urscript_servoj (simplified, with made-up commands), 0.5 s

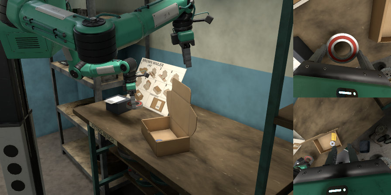R joints 74 47 -66 98 76 -93 47, 647 -262 435, 17 7 -98, 0 -100 -8, 30. L joints 8 20 -34 109 18 -98 38, 453 154 121, 10 -1 -99, 0 -100 1, 87. Torso joints 915. Base. Camera 429 -1245 669, 6 94 -35, 100 -7 -1
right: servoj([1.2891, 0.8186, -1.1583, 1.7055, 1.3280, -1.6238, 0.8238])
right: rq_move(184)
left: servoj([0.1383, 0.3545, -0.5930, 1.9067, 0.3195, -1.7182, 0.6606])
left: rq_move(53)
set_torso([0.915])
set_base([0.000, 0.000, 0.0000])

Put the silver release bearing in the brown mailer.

right: servoj([1.2892, 0.8200, -1.1576, 1.7082, 1.3288, -1.6242, 0.8248])
left: servoj([0.3557, 0.1231, -0.6566, 1.7333, 0.2506, -1.8485, 0.7825])
left: rq_move(76)
set_base([0.000, 0.000, -0.0004])
